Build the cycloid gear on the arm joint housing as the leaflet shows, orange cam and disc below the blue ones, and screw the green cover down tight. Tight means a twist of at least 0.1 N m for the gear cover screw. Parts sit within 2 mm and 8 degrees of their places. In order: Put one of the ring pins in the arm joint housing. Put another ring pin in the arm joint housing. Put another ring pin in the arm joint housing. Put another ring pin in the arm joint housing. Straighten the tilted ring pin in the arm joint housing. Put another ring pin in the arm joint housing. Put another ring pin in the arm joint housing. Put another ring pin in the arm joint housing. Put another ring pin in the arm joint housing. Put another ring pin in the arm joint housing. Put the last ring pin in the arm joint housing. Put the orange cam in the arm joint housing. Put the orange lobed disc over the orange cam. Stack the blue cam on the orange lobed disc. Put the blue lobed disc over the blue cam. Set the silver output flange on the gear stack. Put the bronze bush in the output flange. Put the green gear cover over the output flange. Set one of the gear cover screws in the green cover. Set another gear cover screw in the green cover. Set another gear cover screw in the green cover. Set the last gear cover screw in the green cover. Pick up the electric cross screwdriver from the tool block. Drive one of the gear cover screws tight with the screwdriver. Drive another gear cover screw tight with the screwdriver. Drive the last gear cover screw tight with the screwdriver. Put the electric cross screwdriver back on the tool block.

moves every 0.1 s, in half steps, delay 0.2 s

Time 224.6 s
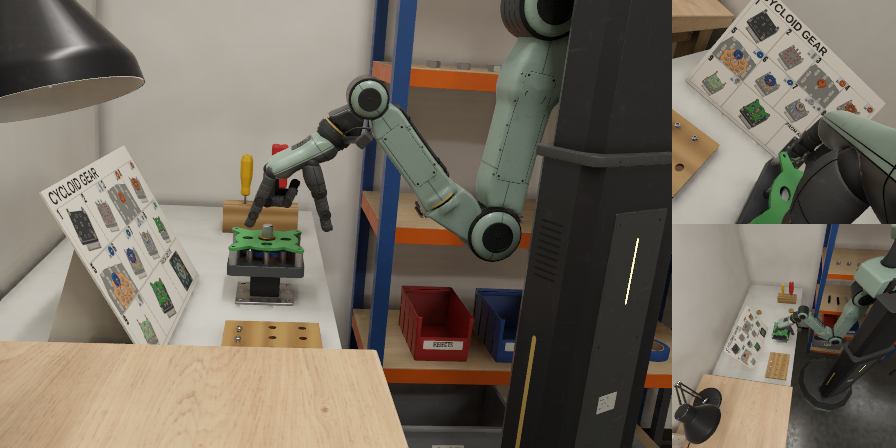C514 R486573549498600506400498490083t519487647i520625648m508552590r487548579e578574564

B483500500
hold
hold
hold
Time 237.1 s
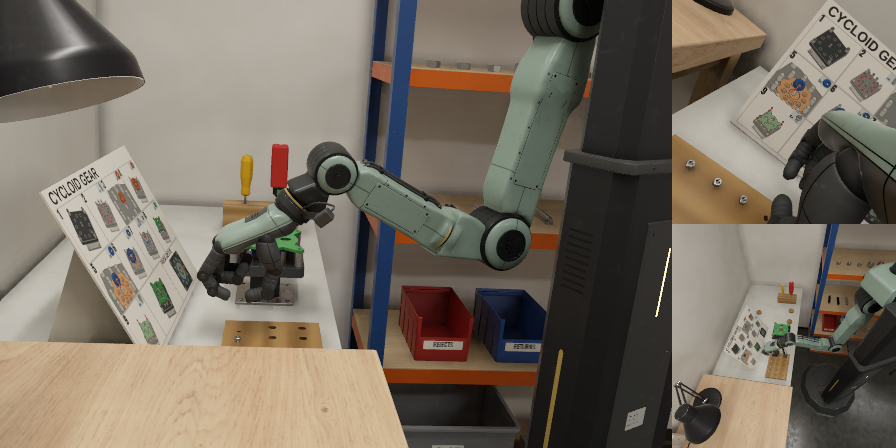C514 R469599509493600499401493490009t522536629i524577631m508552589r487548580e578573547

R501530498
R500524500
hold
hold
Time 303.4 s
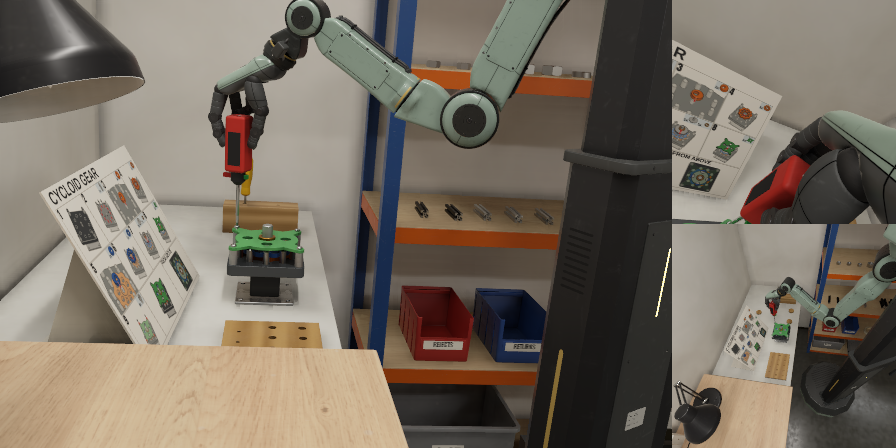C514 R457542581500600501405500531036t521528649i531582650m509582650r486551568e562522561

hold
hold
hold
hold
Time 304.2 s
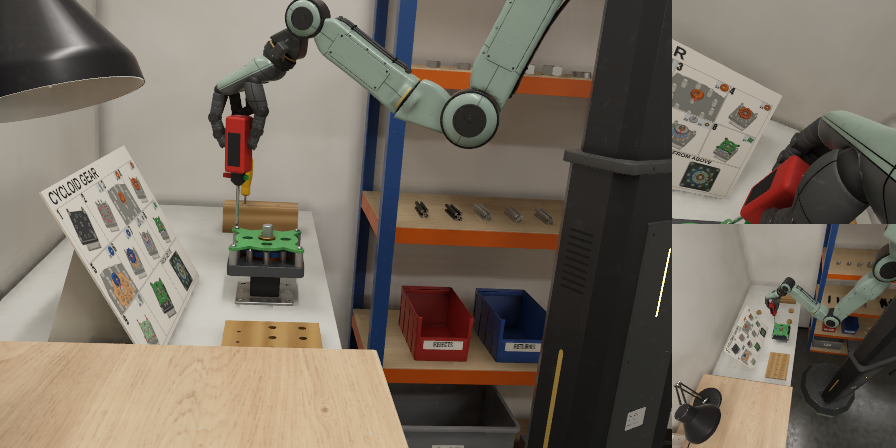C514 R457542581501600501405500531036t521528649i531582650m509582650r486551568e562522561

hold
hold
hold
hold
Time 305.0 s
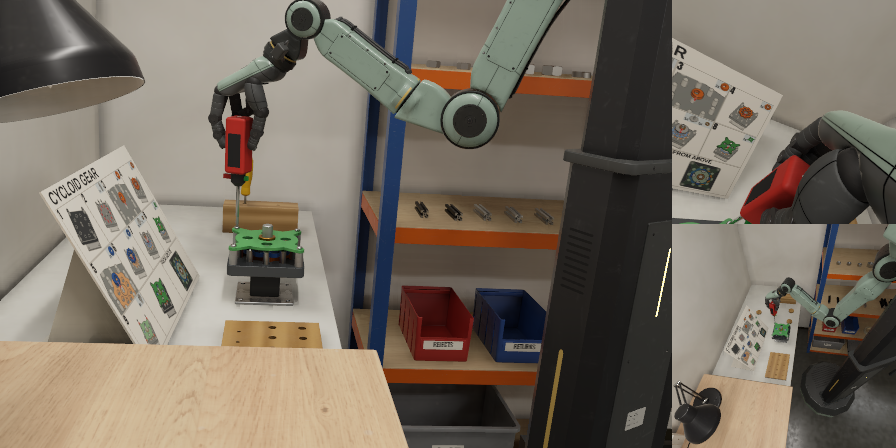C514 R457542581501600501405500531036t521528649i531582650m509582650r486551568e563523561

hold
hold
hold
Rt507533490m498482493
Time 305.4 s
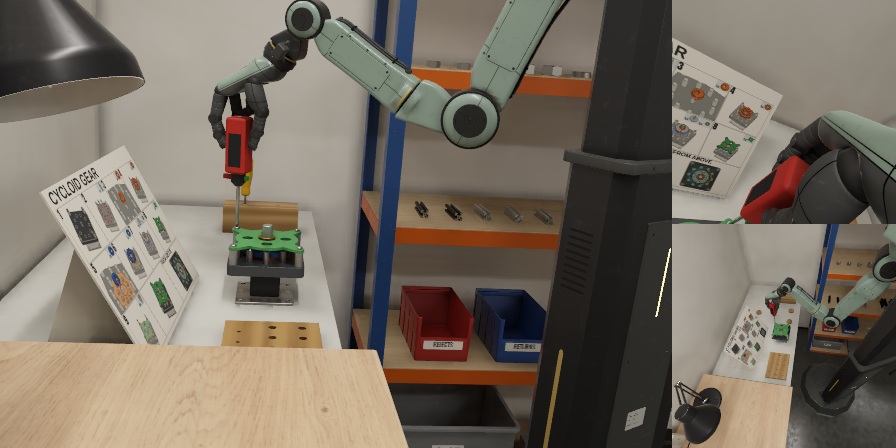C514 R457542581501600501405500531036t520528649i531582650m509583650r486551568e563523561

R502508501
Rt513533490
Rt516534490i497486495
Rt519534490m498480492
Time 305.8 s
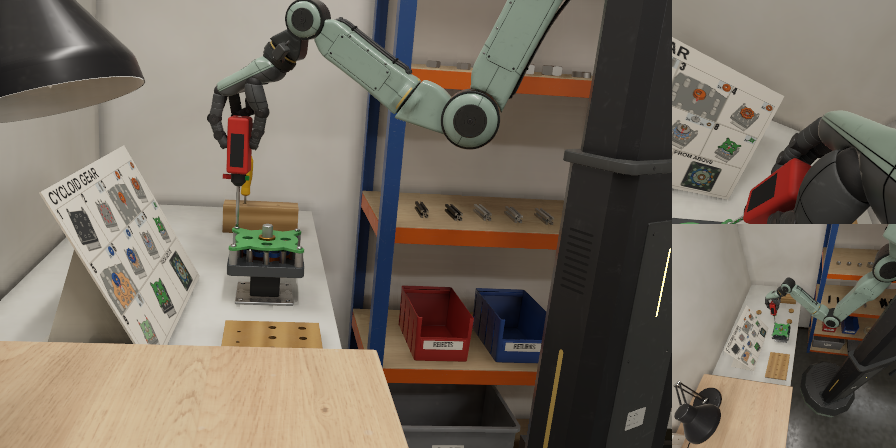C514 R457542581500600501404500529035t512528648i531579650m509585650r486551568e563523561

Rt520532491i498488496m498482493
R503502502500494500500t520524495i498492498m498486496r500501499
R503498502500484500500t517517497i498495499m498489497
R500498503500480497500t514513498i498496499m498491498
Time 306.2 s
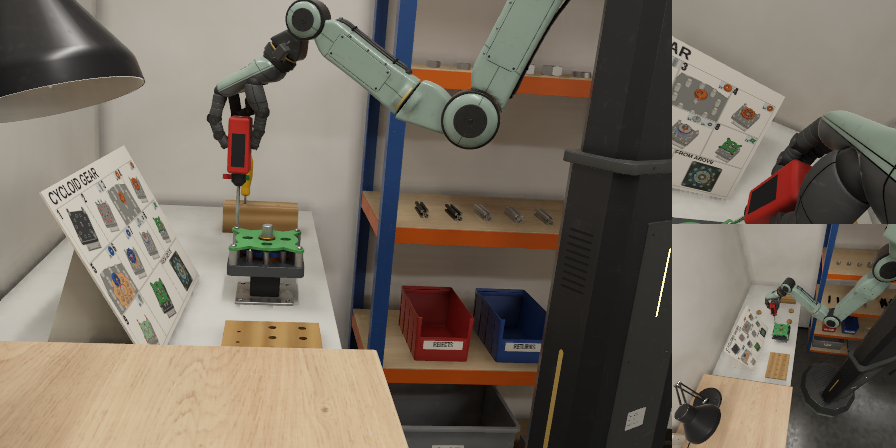C514 R457542581500600501404500529035t511527648i531579649m509585650r486551568e563523561

R500500500501478498500t510510499i499496499m499493498
R500500500500478500500t508509499i499496499m499494498
R500498500499478502500t505507499i500497499m500496499r500499501
Rt503506499r500499502
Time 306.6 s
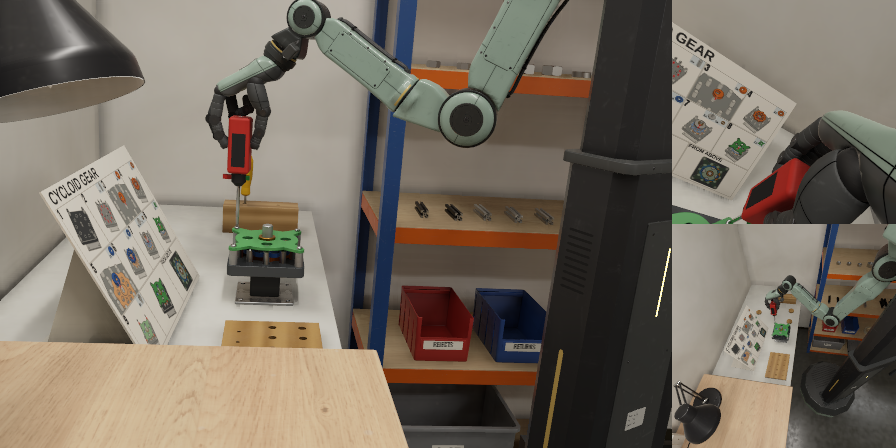C514 R457542581501600502401501511037t517526649i530581650m508584650r486552567e562522563

R500500500500498500500i500497499m500497499r500498504
Rt501505499m500498499r500499504
Rr500499504
Rt501508499i499496499m500497499r500499503
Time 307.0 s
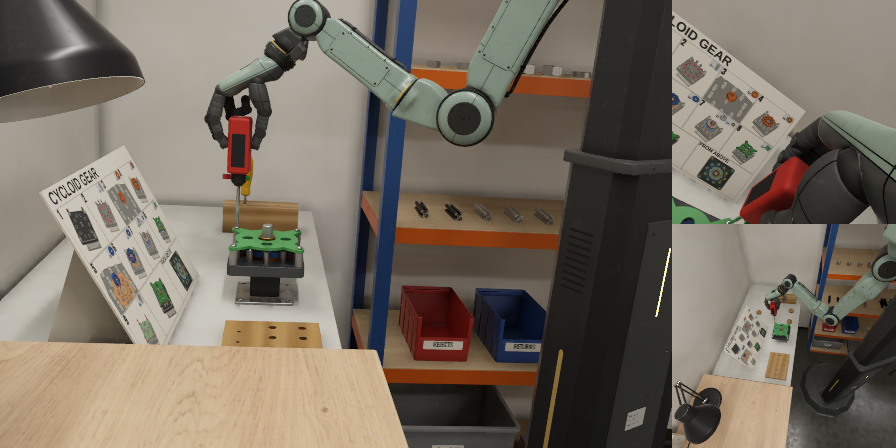C514 R457542581500600501400500501038t521525649i531582650m508583650r486551569e562522564

Rt501518497i499491498m499492498
R500496500t502529493i498486497m499487496r500500499
R500488500t503535489i498482495m499484494r500501497
R500476503
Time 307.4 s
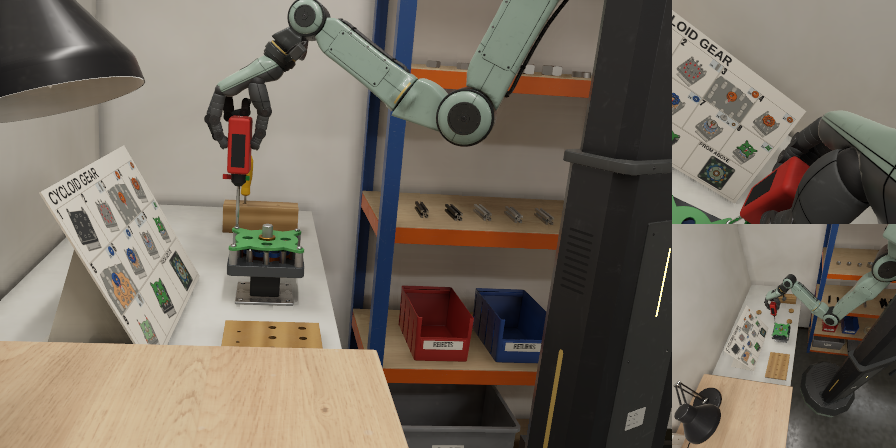C514 R457542581500600501400500501038t520526649i531582650m508583650r487549573e562522564

R504470521500502500500i498482495m499483494r500501497
R507478543500506500500i498481495r500501497
R507490566500516500500
R510500581500526500500
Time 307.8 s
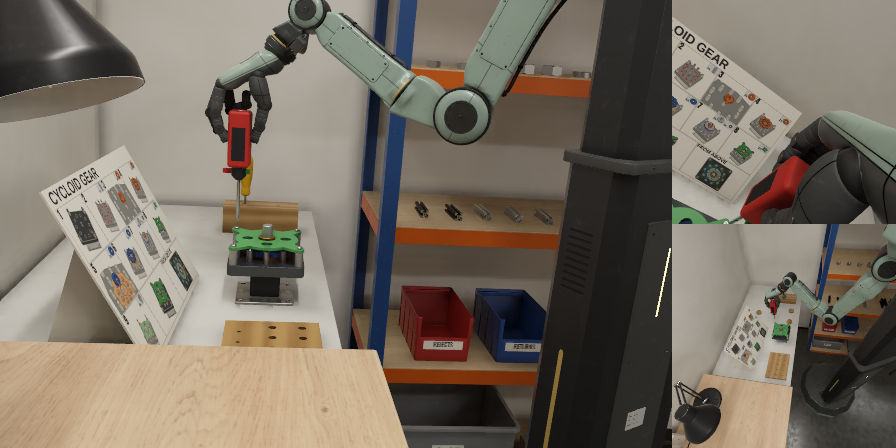C514 R457539583501600501400500502036t520528649i531582650m508583650r486551570e560521565

R510504581500532500500
R509504576500534500500
R508504570500536500500
R508506570503536500500
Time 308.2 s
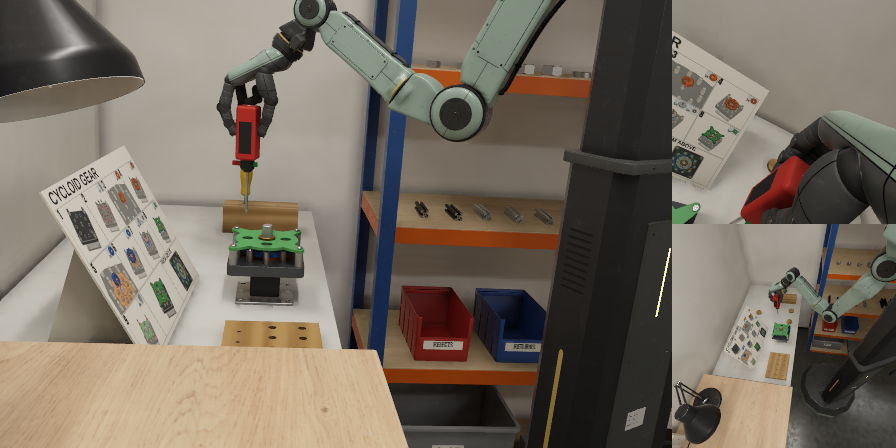C514 R459538599501600500402501519036t520527649i531582650m507582650r486551568e560521569

R508504570503534500500
R508504570500536500500
R508506570500536500500
R508506570503536500500
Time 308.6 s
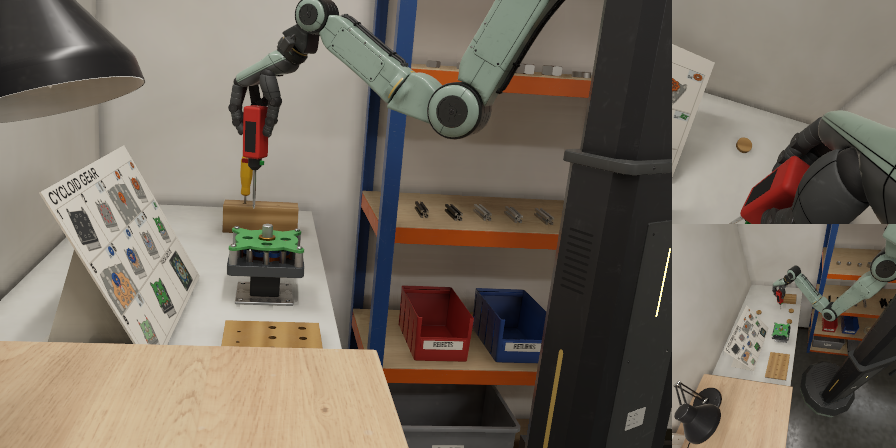C514 R461540615501600500411501545036t520527649i531582650m507582650r486551568e559520572

R507504569503534500500
R508504570503534500500
R507504572502536501500
R507504572502536501500
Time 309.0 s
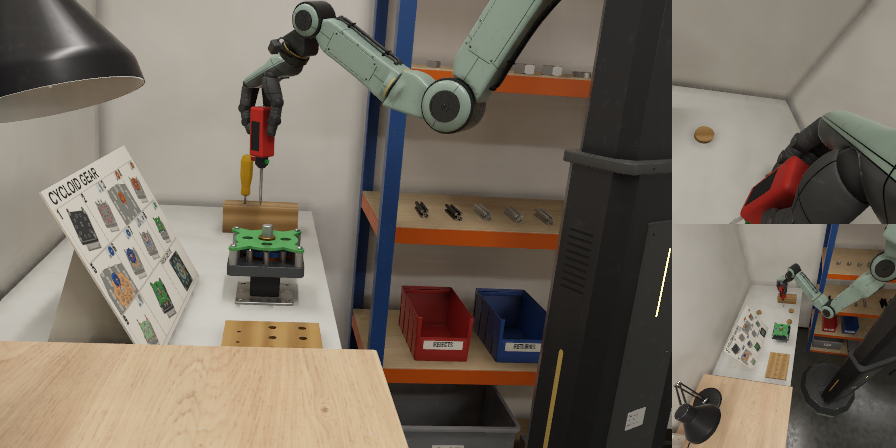C514 R463542631501600500426501567036t520527649i531582650m507582650r486551568e557518576

R508504570503536500500
R508504570503536500500
R508504570501536498500
R508504570500534500500
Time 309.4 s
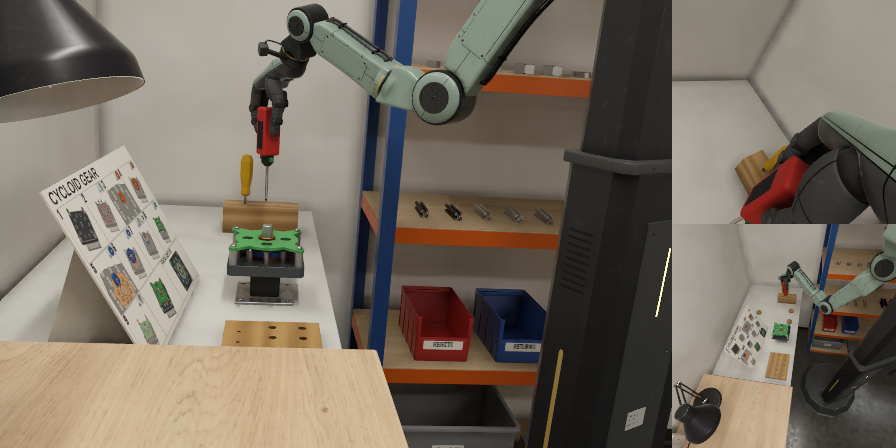C514 R465543647501600500447501585036t520527649i531582650m507582650r486551568e553515581

R507504572502534501500
R509504573503534500500
R509508579503532500500
R509512583502526501500
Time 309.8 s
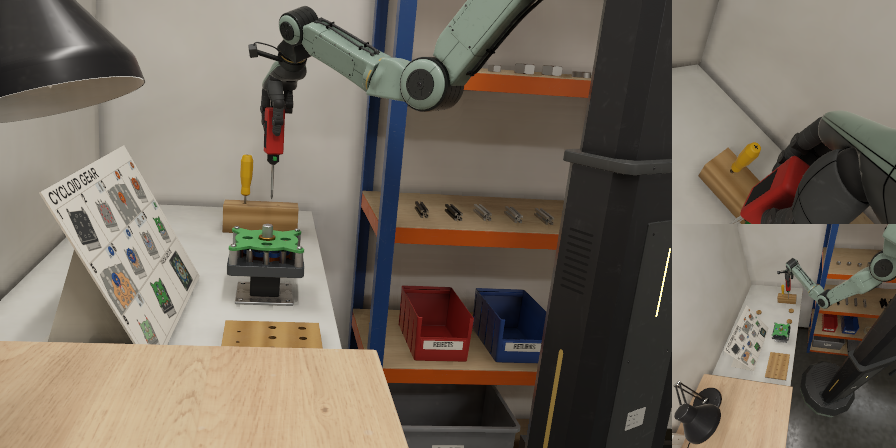C514 R467545663501600499472501596036t520527649i531582650m507582650r486551568e547509588

R507516566500516500500
R505516542
R504510518
R502500504
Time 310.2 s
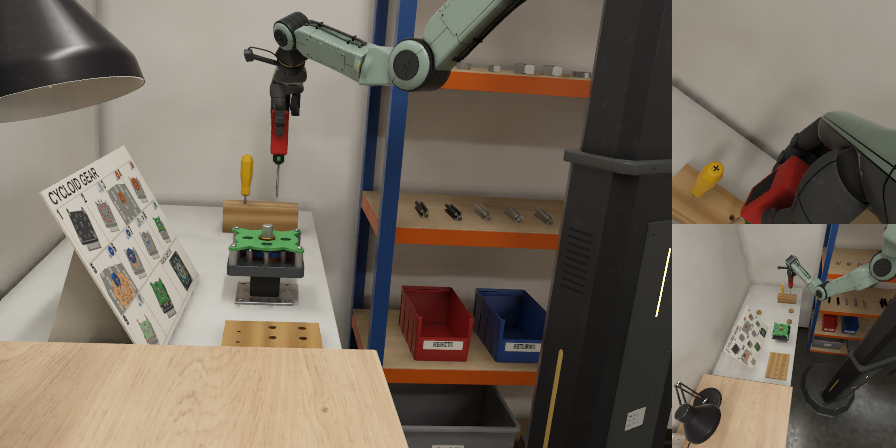C514 R469548680501600498492502600036t520527649i531582650m507582650r486551568e542501597

hold
hold
R500510500503500500500
R500520500504498501500
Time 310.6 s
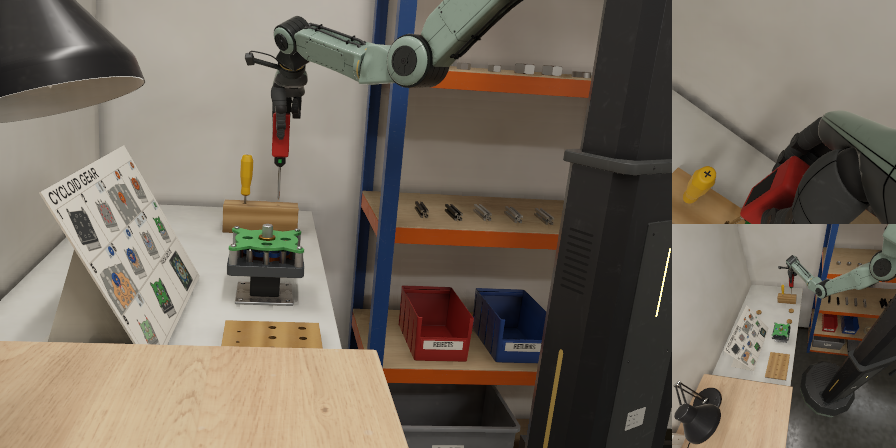C514 R469550683501600499492501600036t520527649i531582650m507582650r486551568e542500599

R498522499
R500520500
R500528500
R501540498
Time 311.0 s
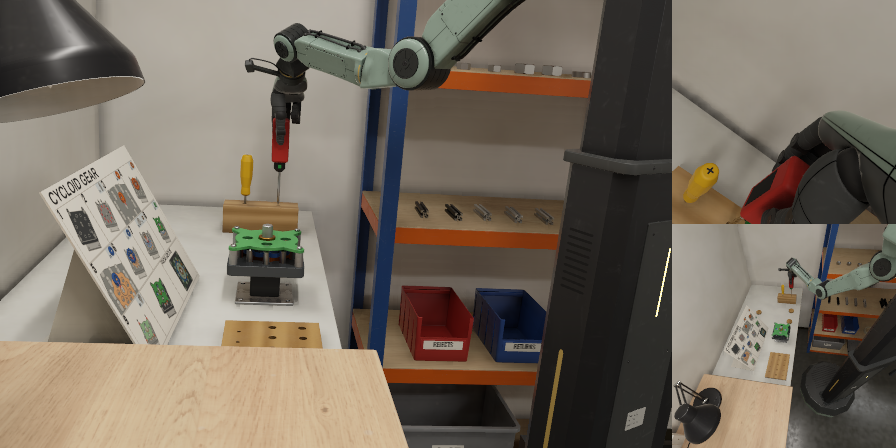C514 R469554683501600501491499600036t520527649i531582650m507582650r486551568e542501598

R500548500
R500550500
R500540500
R501524498
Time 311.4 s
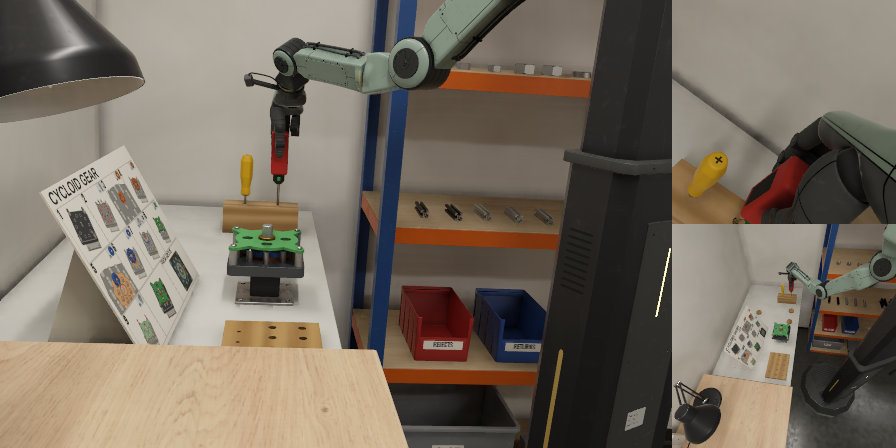C514 R469563683501600501491499600036t520527649i531582650m507582650r486551568e542501598

R501510498
hold
hold
hold
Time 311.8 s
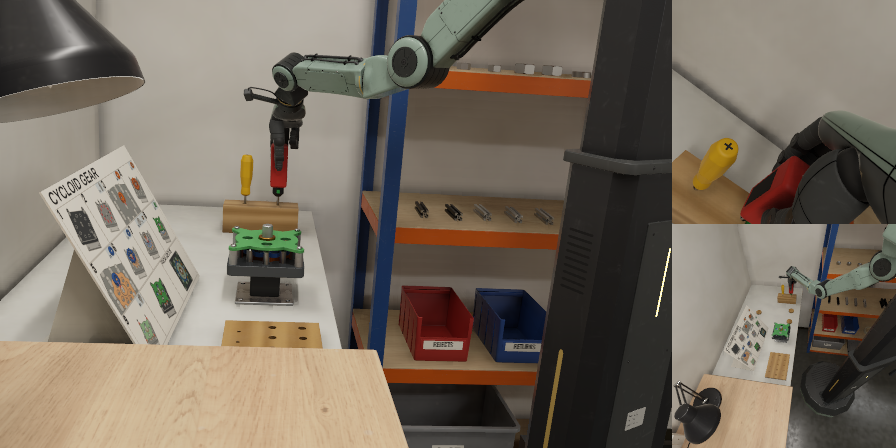C514 R469570683501600501491499600036t520527649i531582650m507582650r486551568e542501598

Rt501526493i498485496m500487495
R500498500t500509499i499495499m500496499
Rt500499500i500501500m500501500
hold
Ri500501500m500501500
Rt500500499i500501500m500501500
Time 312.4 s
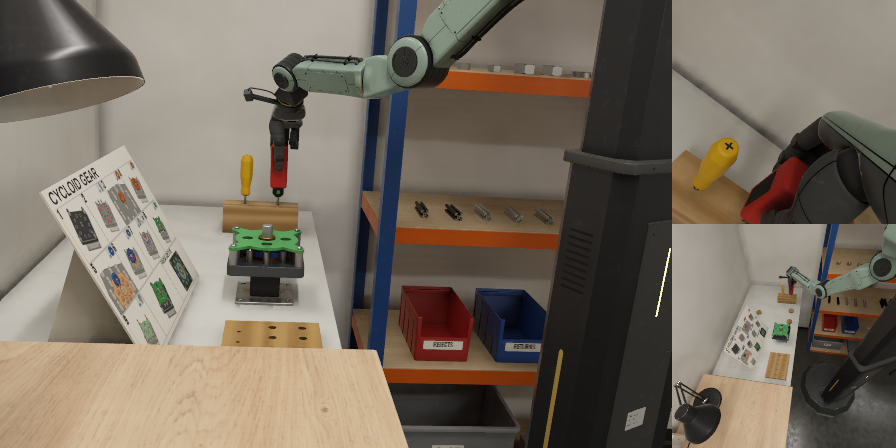C514 R469570683501600501491499600039t520525649i530583651m507584650r486551568e542501598

Rt500498500i500503500m500503500
Rt500495500i500507500m500506500r500499503
Rt500493500i500509499m500508499r500499506
Rt500492500i500510499m500510499r500499506
Rt500492500i500509500m501510500r500499507
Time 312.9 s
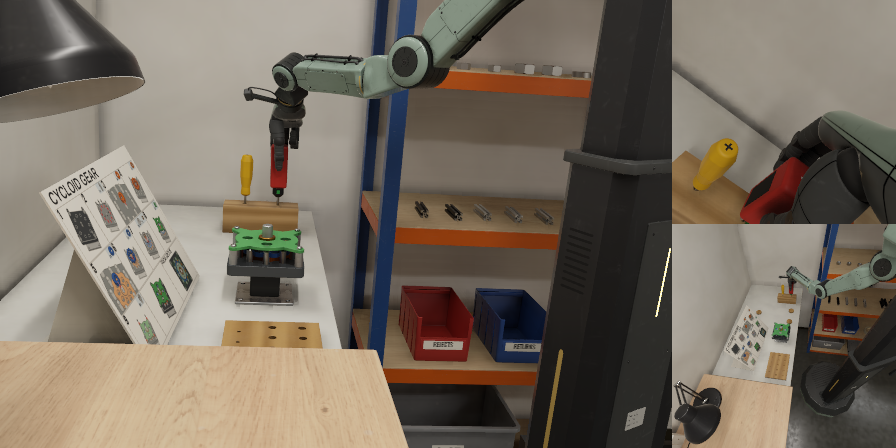C514 R469569683501600501491499600048t520522649i530589651m508589650r487551570e542501598

Ri500506500r500499506
Rm500503500r500499504
Rr500499502
R502498501
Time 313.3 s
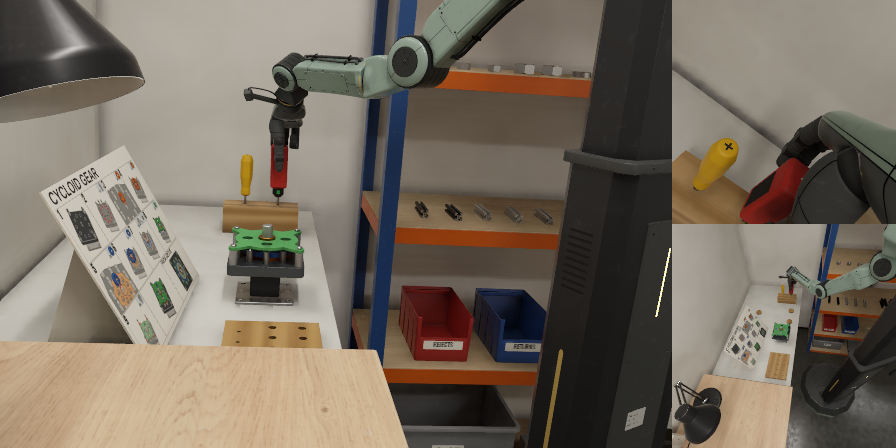C514 R469569683501600501491499600068t520513649i531599650m508600650r487549578e542501598

R502484501
R500468500
R498448499
R500432497
R501432488
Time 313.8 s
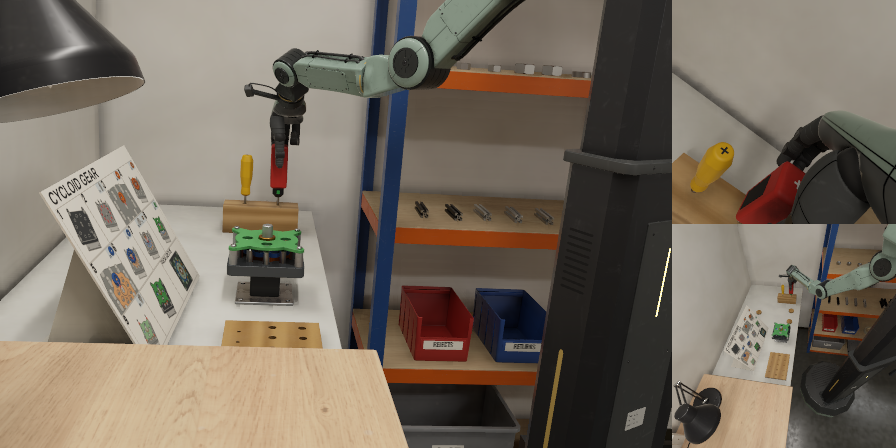C514 R469566683501600501491499600068t520512649i531600650m508600650r487548580e542501598

R503442474
R504458452
R505472438
R504482442
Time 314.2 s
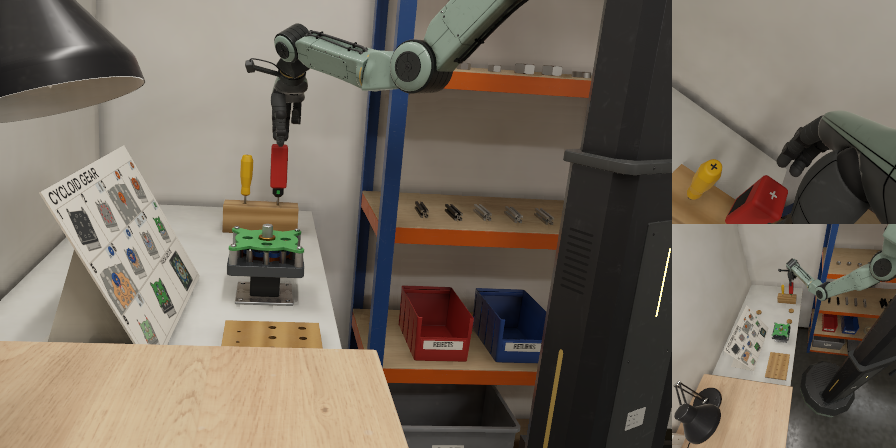C514 R469552680500600501491499600069t520512649i531600650m508600650r487548580e543503596

R504488460
R500494480
hold
hold
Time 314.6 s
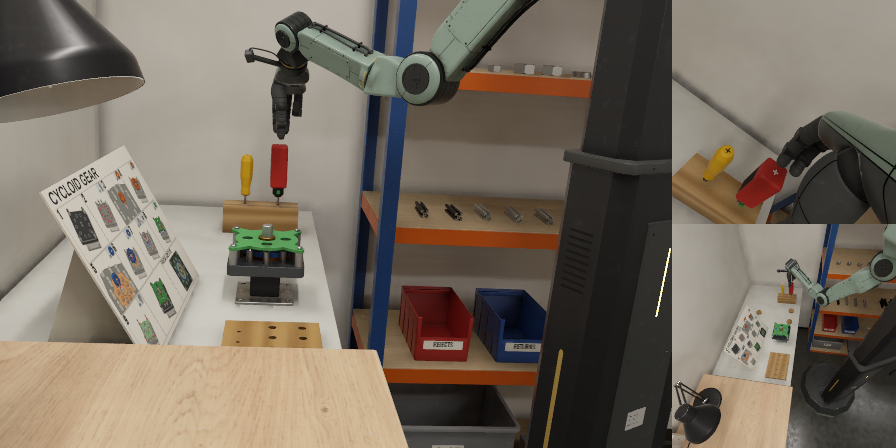C514 R470547668500600502491498600069t520512649i531600650m508600650r487548580e546508589

hold
hold
hold
hold
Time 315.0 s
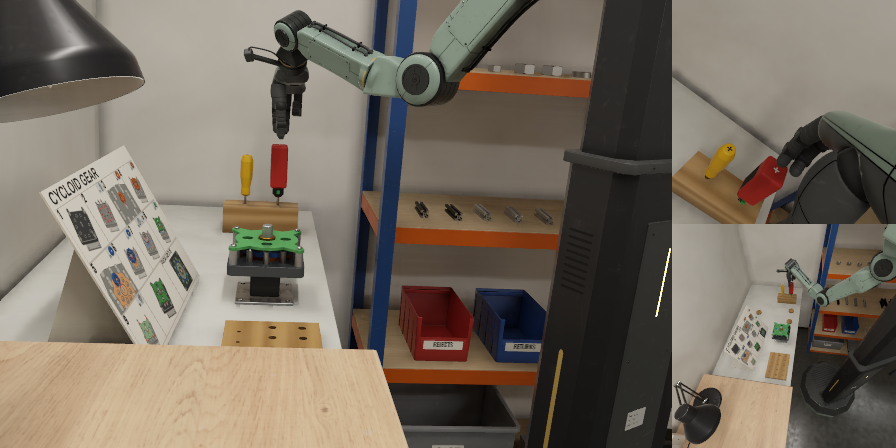C514 R470547668501600501491499600069t520512649i531600650m508600650r487548580e546508589

hold
hold
hold
hold
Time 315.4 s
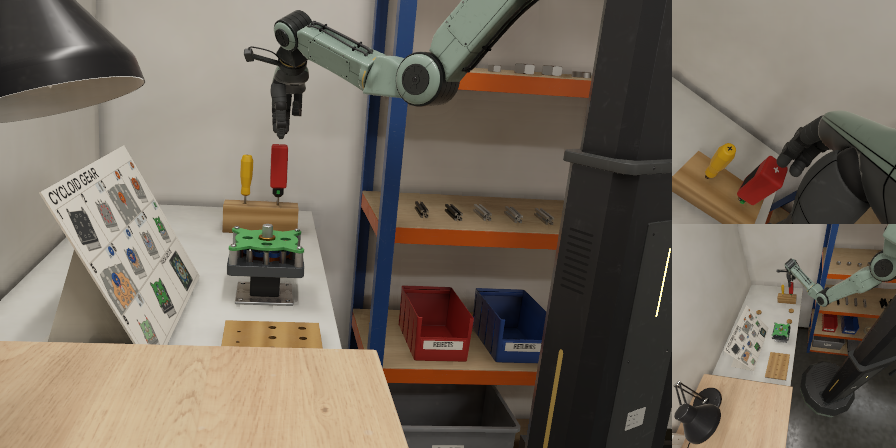C514 R470547668501600501491499600069t520512649i531600650m508600650r487548580e546508589

hold
hold
hold
hold
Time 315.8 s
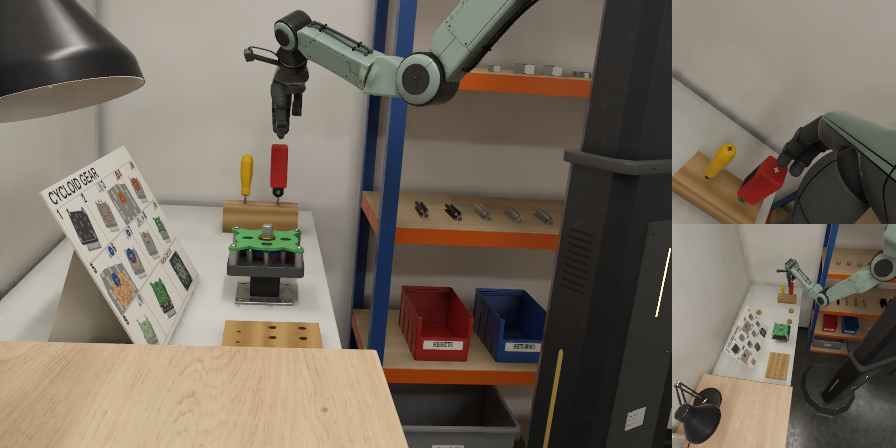C514 R470547668501600501491499600069t520512649i531600650m508600650r487548580e546508589

hold
hold
hold
hold
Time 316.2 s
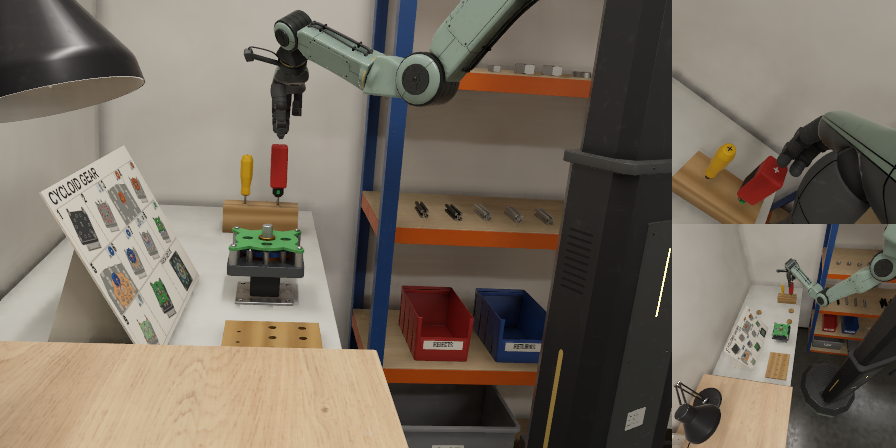C514 R470547668501600501491499600069t520512649i531600650m508600650r487548580e546508589

done
